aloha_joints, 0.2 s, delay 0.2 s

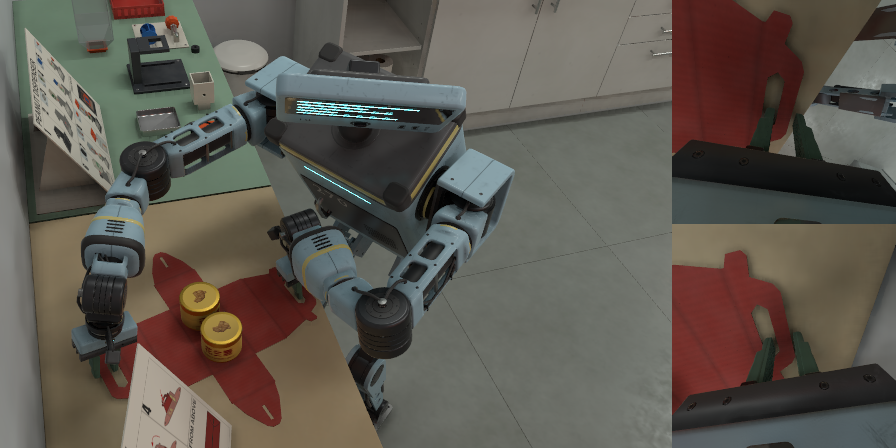R joints 117 19 -93 57 82 -79 -32, 681 -171 18, 12 -4 -99, 94 -31 13, 26. L joints 119 9 -101 127 88 -81 10, 258 3 18, -13 4 -99, -94 32 13, 26. Torso joints 340. Base. Camera 1146 598 1249, -62 -38 -69, -59 80 10
[2.073, 0.157, -1.763, 2.224, 1.539, -1.413, 0.170, 0.24, 2.036, 0.323, -1.630, 0.995, 1.436, -1.384, -0.561, 0.24, 0.340, 0.000, 0.000, 0.000]

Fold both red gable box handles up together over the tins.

[2.084, 0.138, -1.802, 2.295, 1.399, -1.411, 0.280, 0.24, 2.014, 0.236, -1.595, 0.774, 1.516, -1.455, -0.711, 0.24, 0.340, 0.000, 0.000, 0.000]
